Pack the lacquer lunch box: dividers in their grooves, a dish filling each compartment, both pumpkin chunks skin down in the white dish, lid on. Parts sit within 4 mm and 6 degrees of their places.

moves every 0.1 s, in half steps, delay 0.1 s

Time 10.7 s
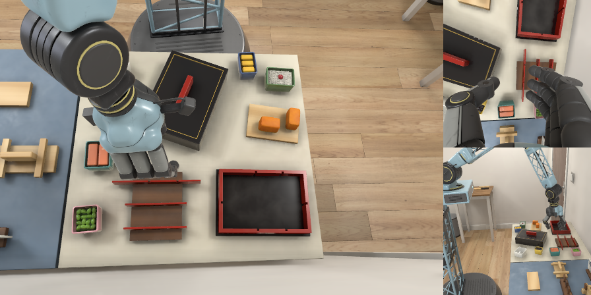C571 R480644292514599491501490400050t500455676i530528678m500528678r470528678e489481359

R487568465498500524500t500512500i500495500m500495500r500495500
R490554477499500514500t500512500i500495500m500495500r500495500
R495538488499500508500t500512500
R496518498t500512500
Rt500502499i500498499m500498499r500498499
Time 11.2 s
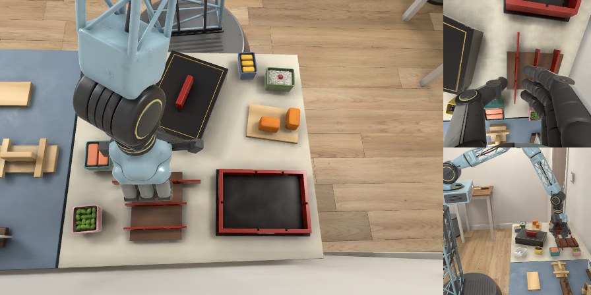C571 R477657285500600491503491400024t500472676i530518678m500518678r470518678e500494353

R500500502t500508497i500495498m500495498r500495498
Rt500502500i500499500m500499500r500499500
Rt500504501i500501501m500501501r500501501
hold
Rt500502500i500499500m500499500r500499500
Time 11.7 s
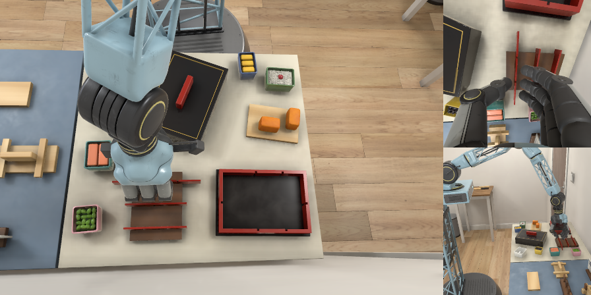C571 R477658286500600490503490401015t500478676i530517678m500517678r470517678e500494353

Rt500502500i500501500m500501500r500501500
R500502500
R500508500
R500516498
R502530498
R502538498
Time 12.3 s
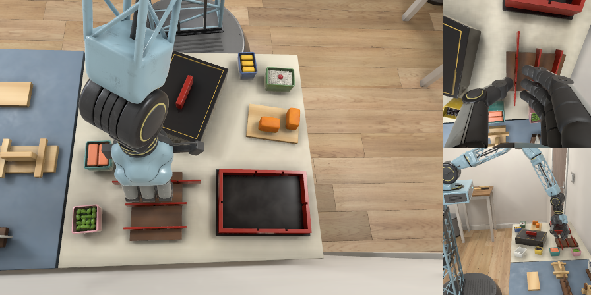C571 R477660286500600490503490400014t500480676i530518678m500518678r470518678e500497352

R502534498
R500522498t500502500i500498500m500498500r500498500
R500512500t500505500i500495500m500495500r500495500
Ri500495500m500495500r500495500
Rt500505500i500495500m500495500r500495500
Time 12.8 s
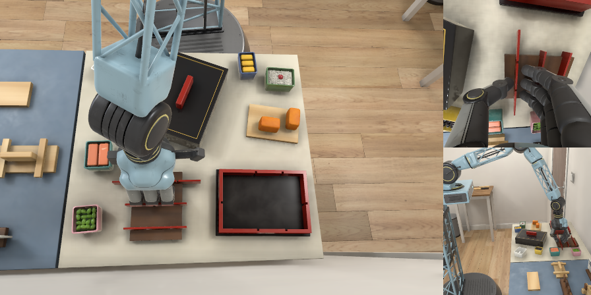C571 R477666285500600490503490400009t500482676i530515678m500515678r470515678e499501351

Rt500505500i500495500m500495500r500495500
R500504500i500495500m500495500r500495500
Rt500501500i500495500m500495500r500495500
Rt500507497i500497498m500497498r500497498
Rt500515493i500493496m500493496r500493496
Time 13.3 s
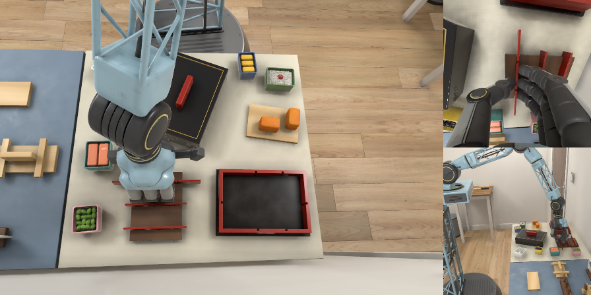C571 R477666285500600490503490400001t500486676i530510679m500510679r470510679e499501351

Rt500522489i500491495m500491495r500491495
Rt500520490
Ri500490496m500490496r500490496
R500500500
R500490500
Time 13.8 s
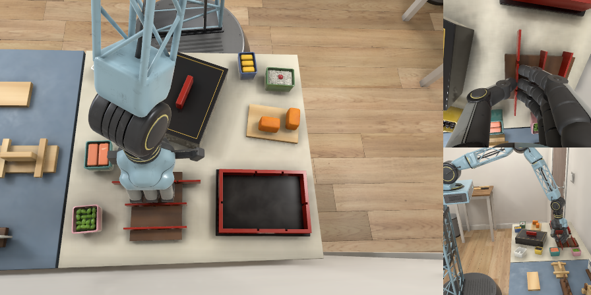C571 R477666285500600490503490400000t500488675i530509678m500509678r470509678e499501351

R506474498
R522452496
R545444491
R573450486500502500500
R596464481500502500500e581486520
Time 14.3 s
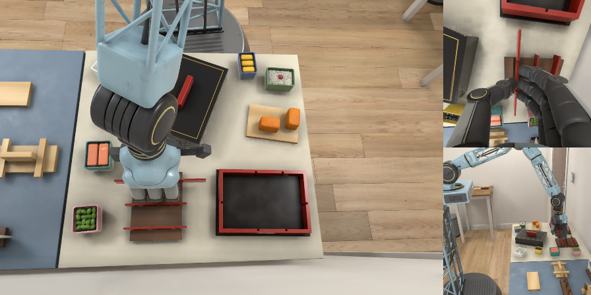C571 R483657284500600490503490401000t500488675i530509678m500509678r470509678e506494354

R610478478500502500500e591502519
R614488479
R614496479500502500500
R612496478
R612498478
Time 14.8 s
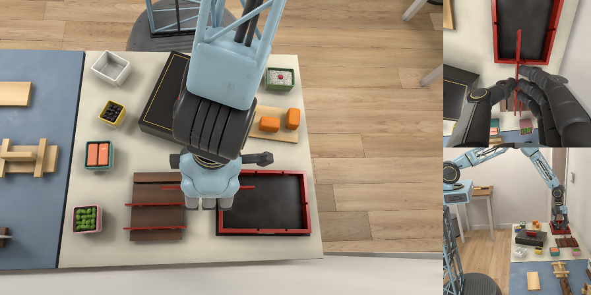C571 R511653279500600490501490400000t500488675i530509678m500509678r470509678e527496359

R610502480
R600512482498502500500
R583518484
R551522490e536536505
R523520494500500500500e518528499
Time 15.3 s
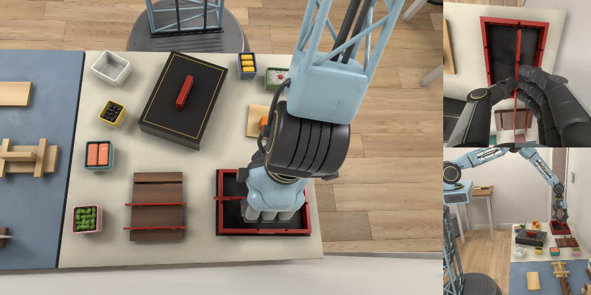C571 R536655274500599490500490401000t500488675i530509678m500509678r470509678e541505362

R506516498
R502508498
hold
R498502502
R498502502
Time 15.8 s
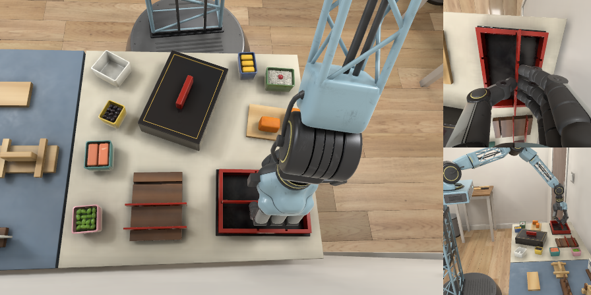C571 R538658274500599490500490401000t500488675i530509678m500509678r470509678e542507361

hold
R500502500
hold
R500500500
hold
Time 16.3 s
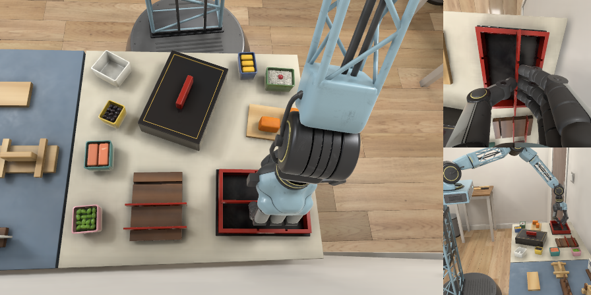C571 R537658274500599490500490401000t500488675i530509678m500509678r470509678e541507361

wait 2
R500500502498500500500
R498498504496500500500
R500500502
R500502500
R500504500
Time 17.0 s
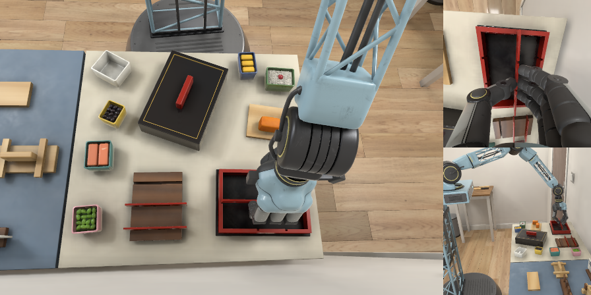C571 R537658274500599488500488401000t500488675i530509678m500509678r470509678e541507362

R498504500
R498504500
hold
R500504500
R500504502
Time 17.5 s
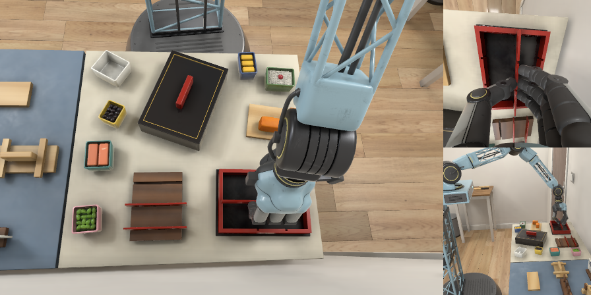C571 R537660274500599488500488401000t500488675i530509678m500509678r470509678e541507361

R500506502
R500506500
R500506500
R500504500
R500502500
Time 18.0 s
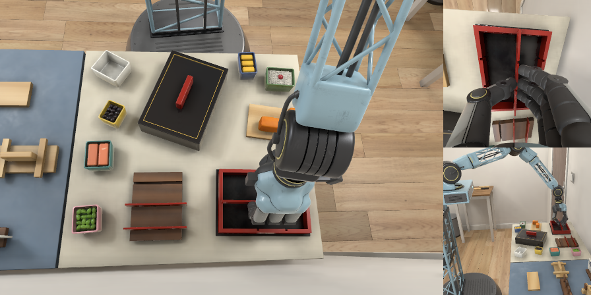C571 R537661274500599488500488401000t500488675i530509678m500509678r470509678e541508361

hold
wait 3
R498506500
R498514498
R498518500
R500514500
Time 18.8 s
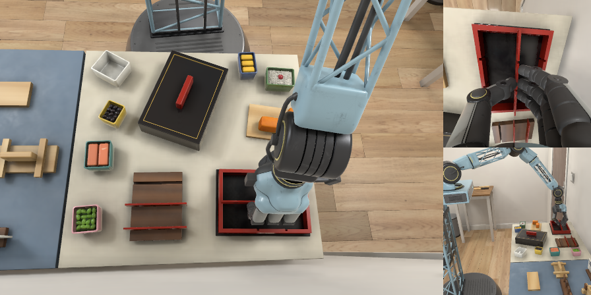C571 R537663274500599488500488401000t500488675i530509678m500509678r470509678e541510360

R500512500
R500510500
R498510500
R498506500
hold
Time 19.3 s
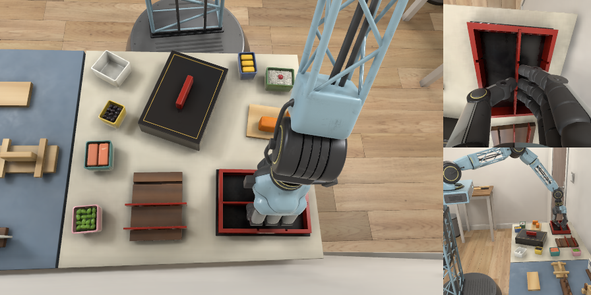C571 R537666274500599488500488401000t500488675i530509678m500509678r470509678e541512360

R500502500
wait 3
Rt500510496i500495498m500495498r500495498
Rt500499500i500499500m500499500r500499500
Ri500501500m500501500r500501500
hold
Rt500500499i500501500m500501500r500501500
R500500500t500499500i500501500m500501500r500501500
Rt500495500i500506500m500506500r500506500
Rt500494501i500506500m500507500r500507500
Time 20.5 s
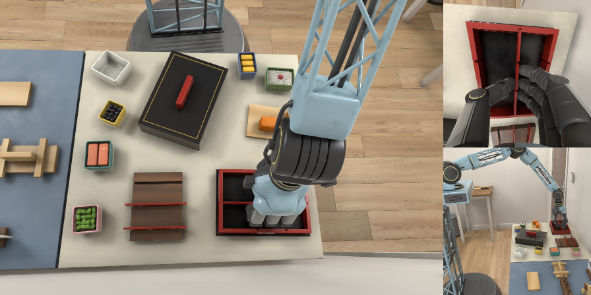C571 R537666274500599488500488401004t500484675i530512678m500512678r470512678e541512360

Rt500494501m500505500r500505500
Rt500498500
Rr500501500
hold
hold
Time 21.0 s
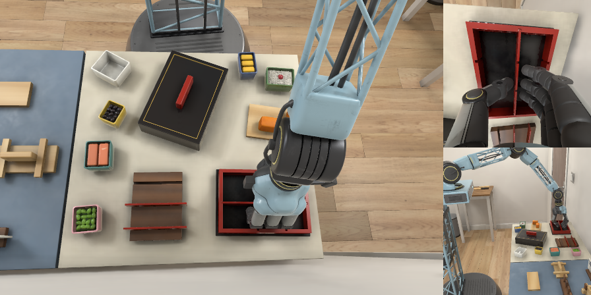C571 R537666274500599488500488401013t500480675i530517678m500517678r470517678e541512360

hold
hold
Rt500500501
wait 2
R498488500
R494476502
R474458500
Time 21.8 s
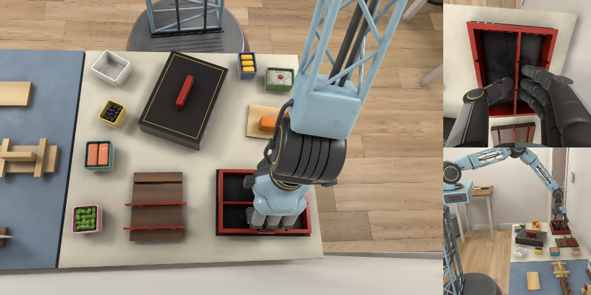C571 R537664274500599488500488401013t500480676i530517678m500517678r470518678e541510360

R448452500
R414456495
R388470497502498500500e437468483
R372484498
R368490498502498500500
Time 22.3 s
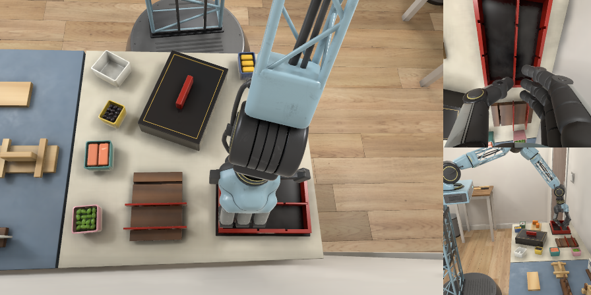C571 R515655273500599488501488401013t500480676i530517678m500517678r470518678e527501357

R368498498502498500500
R370502496502498500500
R384510497502498500500
R404516499
R438522499
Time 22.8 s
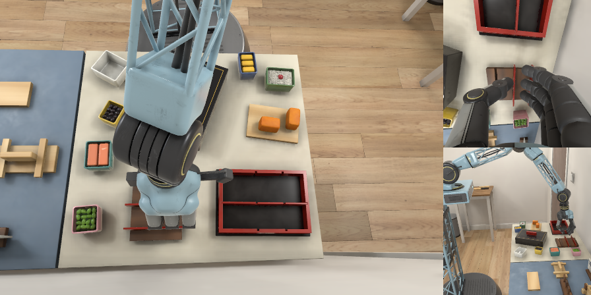C571 R484656273500599490502490401013t500480676i530517678m500517678r470518678e506501352

R468524502
R492516501
hold
hold
R500500500
hold
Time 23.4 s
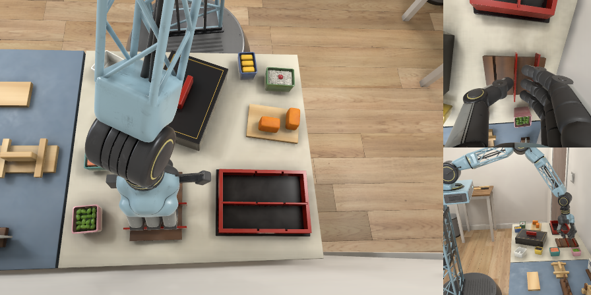C571 R480660273500599490502490401013t500480676i530517678m500517678r470518678e503503351

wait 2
R500512500e504512496
R500526500e502522494
R500534500e499528492
R500530500t500503500i500498500m500498500r500499500e497526492
R500518500t500506500i500495500m500495500r500495500e496514496
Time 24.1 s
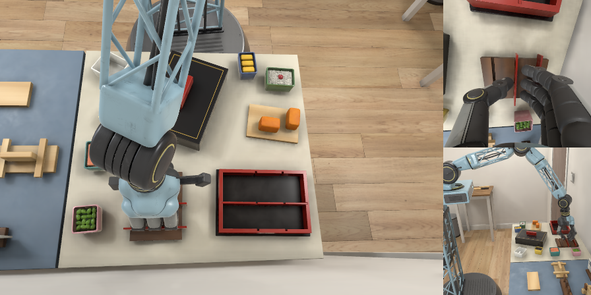C571 R480665273500599490502490401013t500480676i530517678m500517678r470518678e503508349

Re496506498
R500506500t500506500i500495500m500495500r500495500
Rt500505500i500495500m500495500r500495500
R500506500500498500500t500505500i500495500m500495500r500495500
Rt500500499i500499500m500500499r500495500
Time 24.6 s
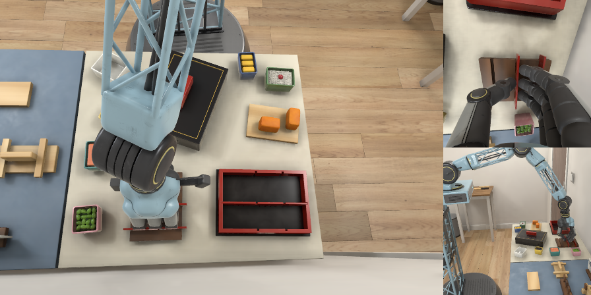C571 R480666273500599490502490401001t500487676i530511678m500511678r470512678e502508349

Rt500508496i500496498m500496498r500497498
Rt500516492i500492496m500492496r500494496
Rt500523489i500489495m500489496r500491495
Rr500490496
Rt500520490i500489495m500489496
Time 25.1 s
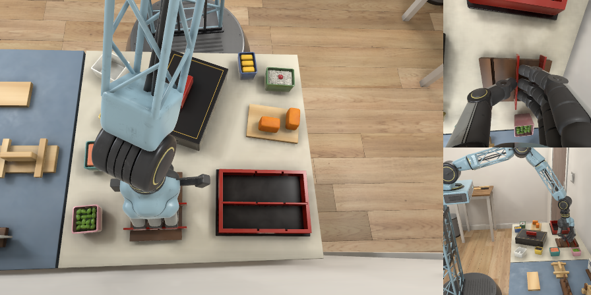C571 R480666273500600490503490401000t500489675i530510678m500510678r470510678e502508349

R500500500
R500488498
R508472499500496500500
R526450502500484500500
R550442504500468500500
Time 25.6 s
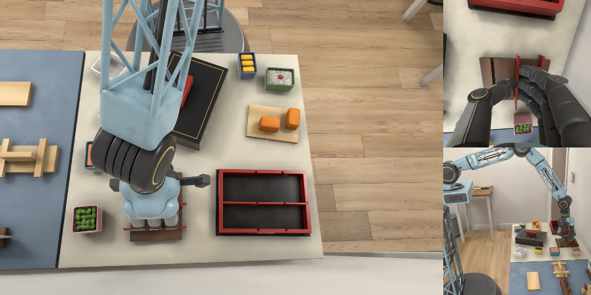C571 R481663273500600490505490401000t500489675i530510678m500510678r470511678e503504350

R576450506500450500500e521454518
R592468507500438500500e523468514
R602482508502432500500
R602490506502430500500
R604496506500432500500
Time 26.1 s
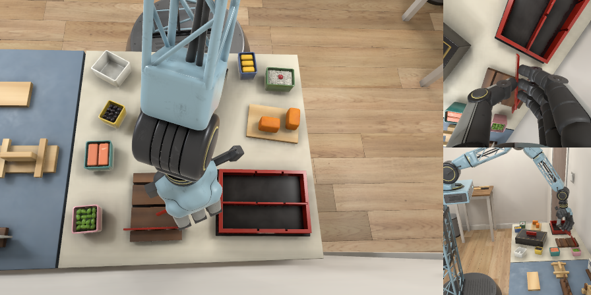C571 R502653274504600491551490415000t500489675i530510678m500510678r470511678e508496354

R604496506500432498500
R604496506500432498500
R602498506502432498500
R604500506502432500500e530518500
R604504508500434500500e534520501
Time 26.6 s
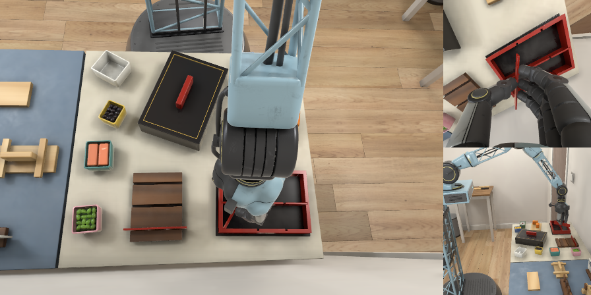C571 R528652276509600496591490459000t500489675i530510678m500510678r470511678e513498354

R600510508500440498500m500489495r500489495e530524500
R584516506500452498500
R556522504500472498500
R528524502500488500500
R508516501
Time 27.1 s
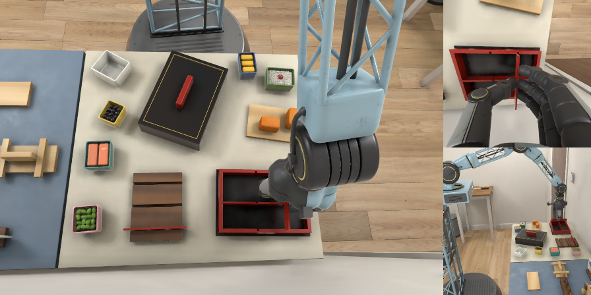C571 R549656277510600500600490499000t500489675i530510678m500510678r470510678e520505354

R502508500
R500504500
R500502500
hold
hold
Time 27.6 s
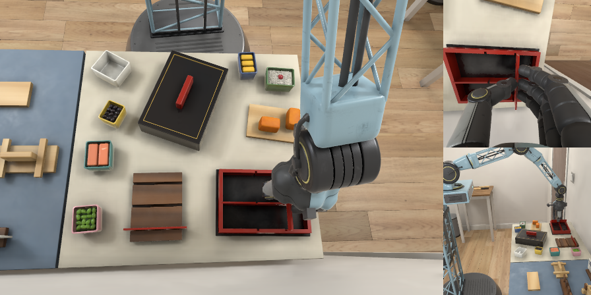C571 R549658277510600500600490499000t500489675i530510678m500510678r470510678e520506353

hold
R500500500
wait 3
R496500502498502498500
R492500501496502496500
R492502501
hold
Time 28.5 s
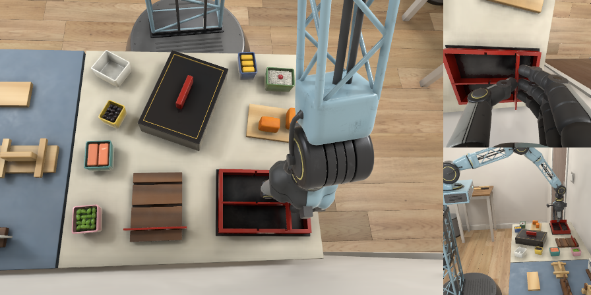C571 R548658277511599498599489499000t500489675i530510678m500510678r470510678e518505353

R500504500
R500504500
R498504500
R498504500
R500504500
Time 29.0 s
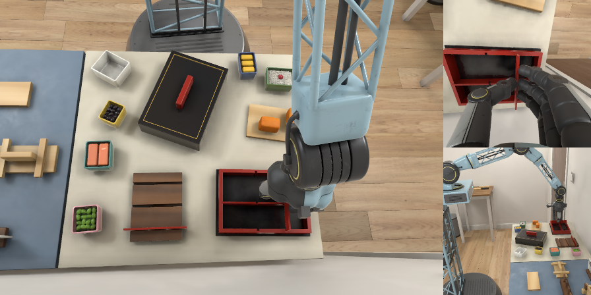C571 R548659277511599498599489499000t500489675i530510678m500510678r470510678e518506353

R500504500
R500504500
R500506500
R500506500
R500504500
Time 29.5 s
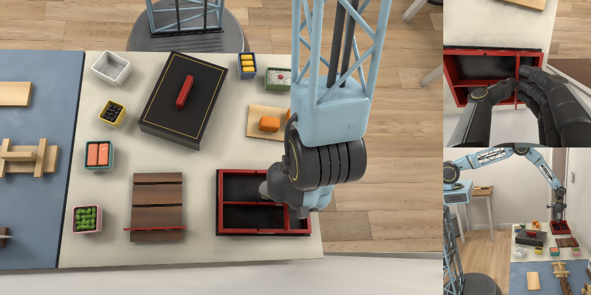C571 R548661277511599498599489499000t500489675i530510678m500510678r470510678e518507353

R500502500
Rt500519491r500489495
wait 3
R498502500
R498506498
R498508498
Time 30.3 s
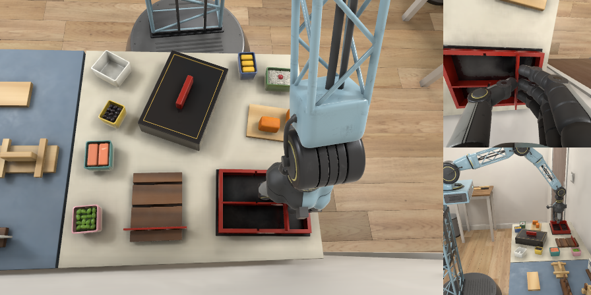C571 R548662277511599498599489499000t500489675i530510678m500510678r470510678e518508352

R498506500
R498506500
R498506500
R498510500
R498512500
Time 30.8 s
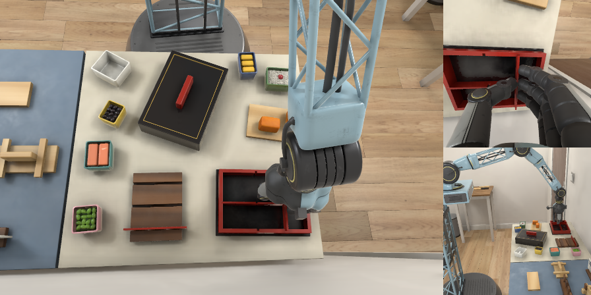C571 R548663277511599498599488499000t500489675i530510678m500510678r470510678e518509352

R498512500
R498512500
R498510500
R498508500
hold
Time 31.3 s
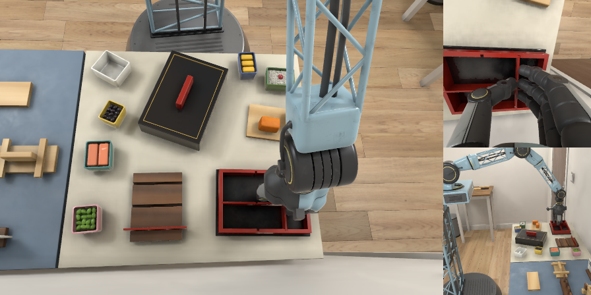C571 R548666277511599498599488499000t500489675i530510678m500510678r470510678e518511351

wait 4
Rt500509496i500494498m500494498r500494498
Rt500499500i500499500m500499500r500499500
Ri500501500m500501500r500501500
hold
Rt500499500i500501500m500501500r500501500
hold
R500500500t500495500i500505500m500505500r500505500
Rt500493500i500506499m500506499r500506499
Rt500492500
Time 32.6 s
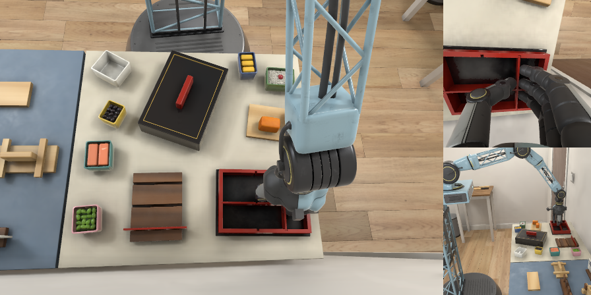C571 R548666277511599498599489499006t500485675i530514678m500514678r470515678e518511351

Rt500493500i500503500m500502500r500502500
hold
Rt500497501i500500501
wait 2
Rt500501500
hold
Rt500502500
Rt500502500
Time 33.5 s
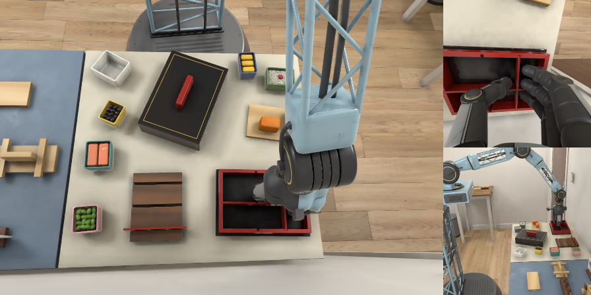C571 R548666277511599498599489499016t500478676i530518678m500518678r470518678e518511351

Rt500503500
R500494500
R500482500t500502500
R494468502t500502500
R482458503500502500500
R456462505500516500500t500501500
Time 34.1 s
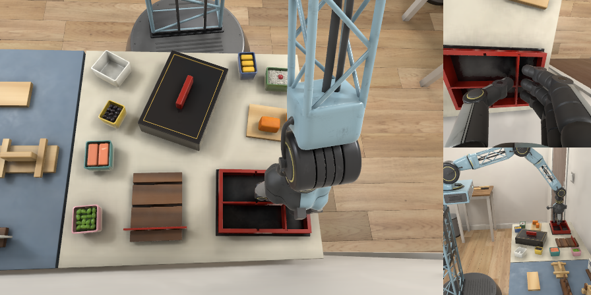C571 R547661277511599498599489498013t500481676i530518678m500518678r470518678e517506352

R423476506500536500500t500499500
R395492510500556500500t500499500
R379498509500570500500
R375500502502576500500e472480502
R374498490502580500500e476490500
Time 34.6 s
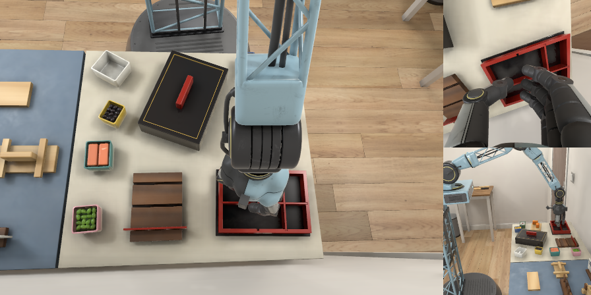C571 R521657279510599493587488452014t500480676i530518678m500518678r470518678e508497353

R379500477502580500500e478502496
R382500465500580500500e485514493
R385500453500580500500
R390500443500578500500
R398500438500572502500
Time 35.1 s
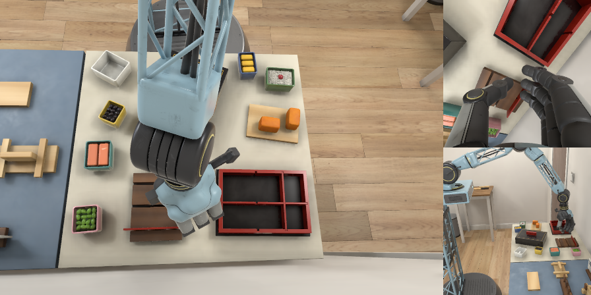C571 R491657269504599489534488407014t500480676i530518678m500518678r470518678e503502351

R410502445500560502500
R435506457500540500500
R460512475500520500500
R481516489
hold
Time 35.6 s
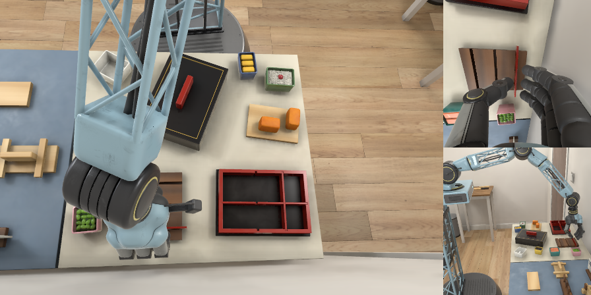C571 R476659260501599490503490401014t500480676i530518678m500518678r470518678e500512348

R498502500
hold
hold
hold
R500512500
R500526500
